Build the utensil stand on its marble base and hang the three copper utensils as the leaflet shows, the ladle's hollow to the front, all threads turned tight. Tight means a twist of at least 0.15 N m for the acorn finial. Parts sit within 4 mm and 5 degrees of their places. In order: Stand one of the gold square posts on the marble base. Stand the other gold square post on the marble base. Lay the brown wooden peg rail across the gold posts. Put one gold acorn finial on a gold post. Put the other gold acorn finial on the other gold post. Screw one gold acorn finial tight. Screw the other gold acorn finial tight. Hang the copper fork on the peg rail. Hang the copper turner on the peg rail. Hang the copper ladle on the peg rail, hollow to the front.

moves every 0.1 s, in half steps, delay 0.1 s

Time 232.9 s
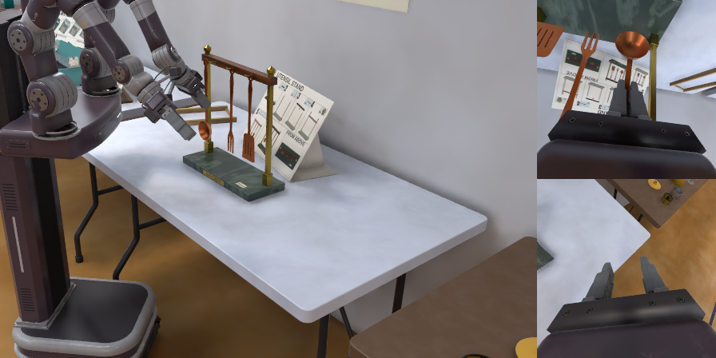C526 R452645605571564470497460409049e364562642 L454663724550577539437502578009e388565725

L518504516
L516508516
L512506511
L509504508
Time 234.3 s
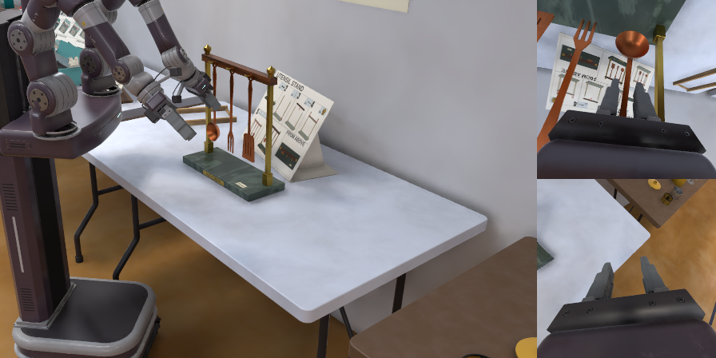C526 R452645605571564470497460409049e364562642 L460665729550577539437502578045e392567725

hold
L489496493e497494497
Re498502501 L473488480e486486493
L456478469
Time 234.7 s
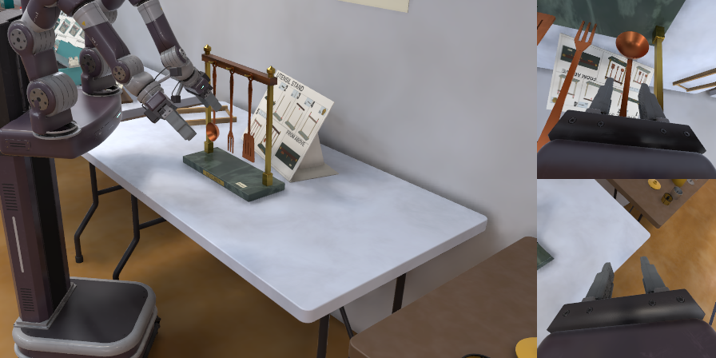C526 R452645605571564470497460409049e364562642 L457664727550577539437502578045e391565725

L444474460
L442472457
L448476462
L457480470
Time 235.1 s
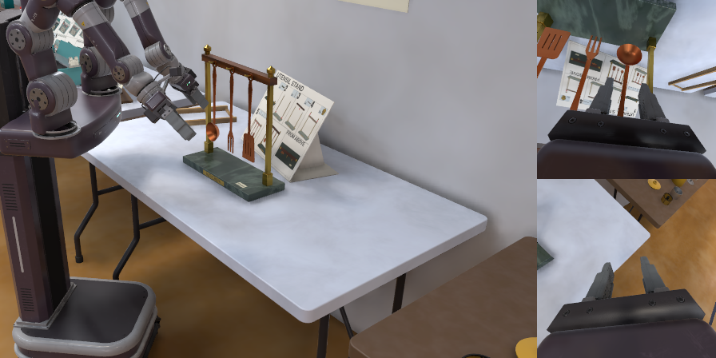C526 R452645605571564470497460409049e364562642 L446659718551577539437502578045e383562724

L468486477
L479492487
L489496493
hold
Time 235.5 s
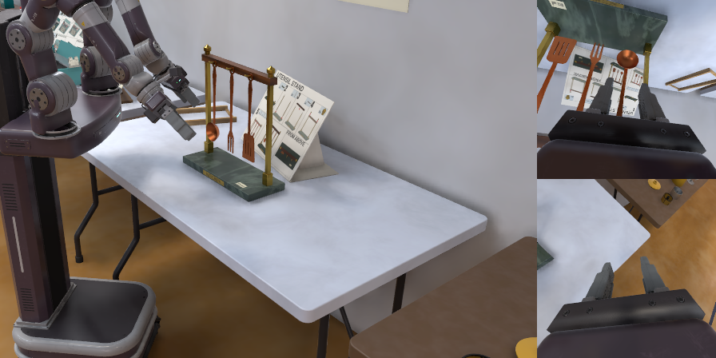C526 R452645605571564470497460409049e364562642 L441657714551577539437502578045e380561724

hold
hold
hold
hold
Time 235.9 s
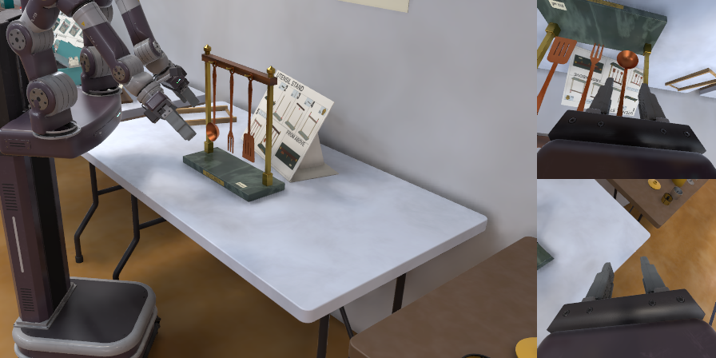C526 R452645605571564470497460409049e364562642 L442657714550577539437502578045e380561723

hold
hold
hold
hold
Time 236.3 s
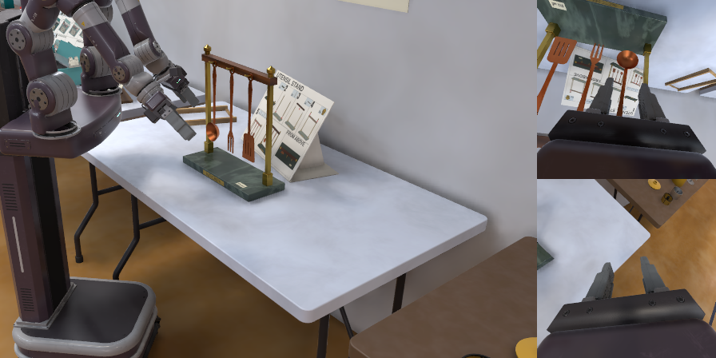C526 R452645605571564470497460409049e364562642 L441657714550577539437502578045e380561723

done
